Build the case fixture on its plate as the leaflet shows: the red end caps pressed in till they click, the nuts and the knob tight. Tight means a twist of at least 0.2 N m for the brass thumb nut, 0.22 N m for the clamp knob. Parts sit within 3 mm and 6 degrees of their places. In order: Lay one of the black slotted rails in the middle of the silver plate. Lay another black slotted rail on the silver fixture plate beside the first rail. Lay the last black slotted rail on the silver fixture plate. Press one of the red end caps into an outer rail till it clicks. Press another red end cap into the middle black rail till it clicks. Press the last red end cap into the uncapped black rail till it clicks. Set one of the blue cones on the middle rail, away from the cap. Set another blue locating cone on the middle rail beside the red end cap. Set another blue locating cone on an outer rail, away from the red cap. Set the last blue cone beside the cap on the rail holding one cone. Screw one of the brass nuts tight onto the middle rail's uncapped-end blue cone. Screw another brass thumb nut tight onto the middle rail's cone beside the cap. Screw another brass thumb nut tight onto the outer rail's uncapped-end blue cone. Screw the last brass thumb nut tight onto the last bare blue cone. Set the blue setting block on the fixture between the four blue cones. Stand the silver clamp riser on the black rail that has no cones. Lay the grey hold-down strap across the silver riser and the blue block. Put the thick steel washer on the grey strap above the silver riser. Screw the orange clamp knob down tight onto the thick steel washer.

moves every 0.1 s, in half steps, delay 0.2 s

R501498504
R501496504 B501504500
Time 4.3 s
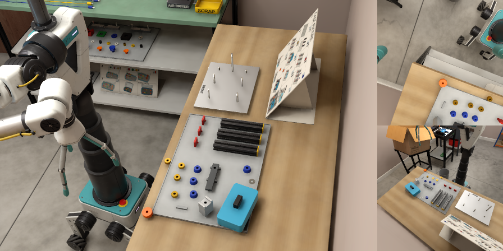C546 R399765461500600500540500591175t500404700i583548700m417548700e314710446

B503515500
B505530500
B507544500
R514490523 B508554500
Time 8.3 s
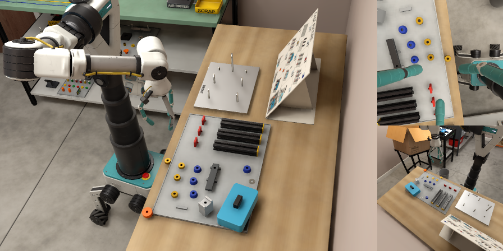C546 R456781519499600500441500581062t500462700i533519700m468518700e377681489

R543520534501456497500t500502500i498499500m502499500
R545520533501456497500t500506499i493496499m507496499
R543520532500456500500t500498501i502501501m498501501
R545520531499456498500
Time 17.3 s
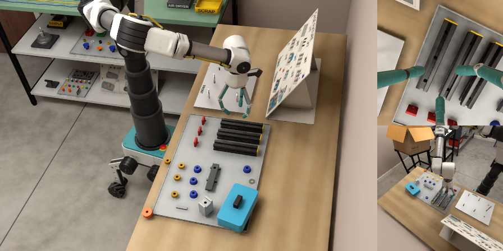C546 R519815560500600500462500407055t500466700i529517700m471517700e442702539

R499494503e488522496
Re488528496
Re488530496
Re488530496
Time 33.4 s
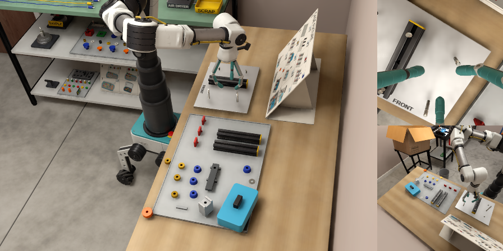C546 R515821603502600503472504404056t500466700i530517700m470517700e444717557

R508498377e466504487
R510498376e473502490
R510496376496500501500e477510489
R508496377e483516489
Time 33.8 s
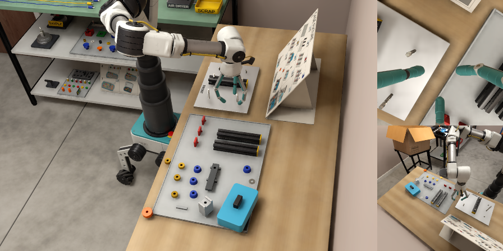C546 R517821581501600502472502404056t500466700i530517700m470517700e437717554

R506500377e494508496
R507510385
R506520403
R504532437496500501500
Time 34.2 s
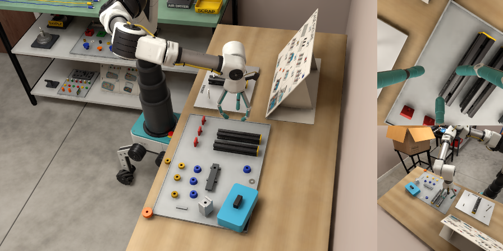C546 R518821558500600502472502404056t500466700i530517700m470517700e433719552

R501534468
R500524494
hold
hold
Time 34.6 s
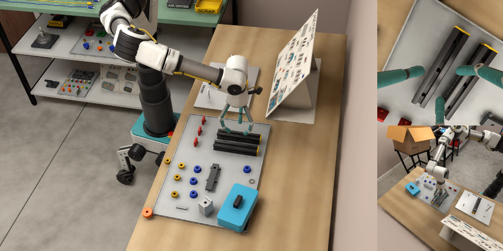C546 R519827547499600501472500404056t500466700i530517700m470517700e435721552

hold
hold
R499514503
R498530501e508512499
R498542501e516508503
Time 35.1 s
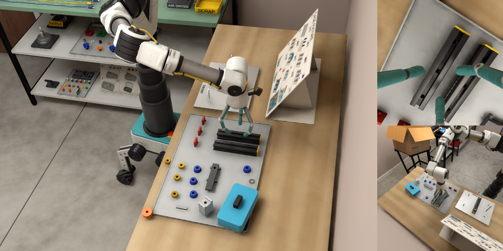C546 R519827547500600500472500404056t500466700i530517700m470517700e436722552

R499540503e518512502
R499532504e511512500
R499524503
hold
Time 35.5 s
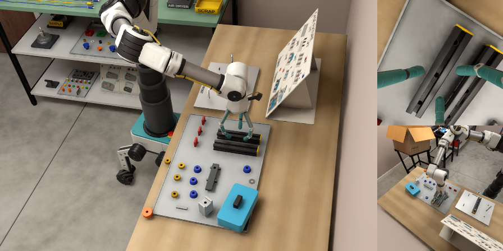C546 R519834547500600500472500404056t500466700i530517700m470517700e438723553

R499504503
hold
hold
Rt500512500i489494500m511494500
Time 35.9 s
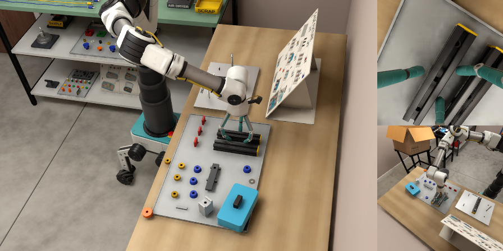C546 R519837547500600500472500404056t500466700i530517700m470517700e439724553

hold
hold
Rt500507499i496496499m506496499
Rt500510498i495494499m507494498
Rt500514497i494492498m508492497
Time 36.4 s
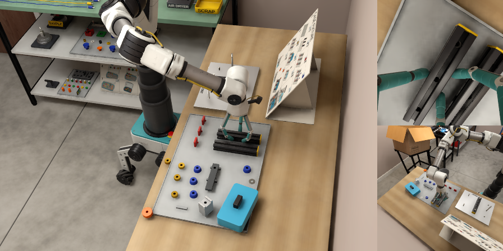C546 R519837547500600500472500404038t500474700i521513700m479513700e439724553

Rt500517496i493490497m508490496
Rt500518496i493489497m507489496
Rt500519495i493487497m506487496
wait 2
R499480503
R497460503
R496430508
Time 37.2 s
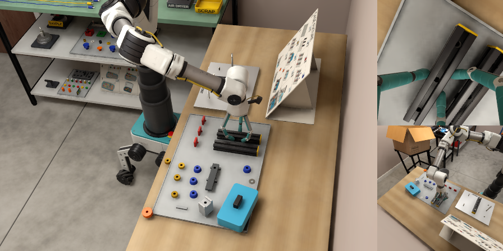C546 R519837547500600500472500404034t500475700i519513700m481513699e439724553

R494410519
R489408548
R483426578
R477454605
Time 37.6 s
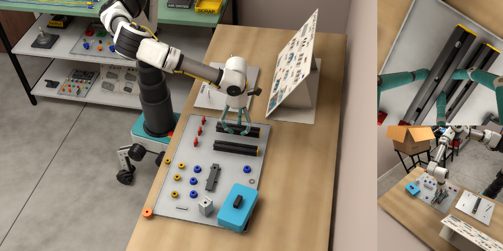C546 R519826548500600500472500404034t500475700i519513700m482513699e436719553

R473478617
R471492624
R471496624e501480510
R471496624e508482512
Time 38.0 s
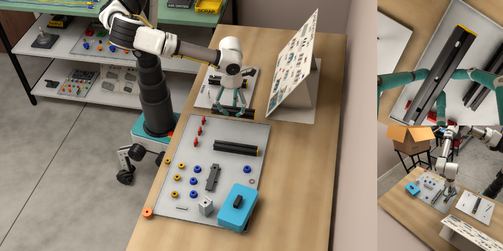C546 R515818566500600499472499404034t500475700i519513700m482513699e433711555

R471496624
R474496619
R474498609
R479498586
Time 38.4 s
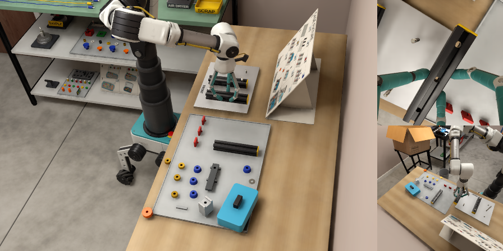C546 R510818587500600499472499404034t500475700i519513700m481513699e435706558

R485496560502500499500
R491496535
hold
hold
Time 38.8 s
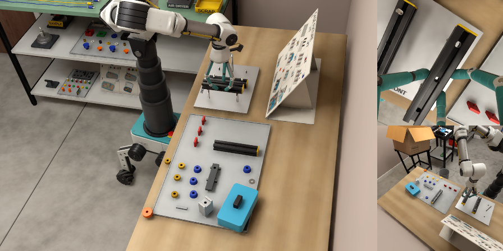C546 R506818602500600499472500404034t500475700i519513700m481513699e439702563

hold
hold
R501502502
R501506504501500497500
R499510504501500496500
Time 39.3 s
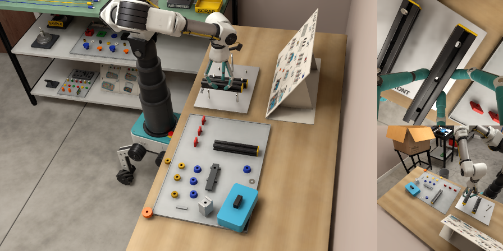C546 R506818603500600500472500404034t500475700i519513700m481513699e439702563

R499510504500500494500
R498510505
R499510504
R499510503
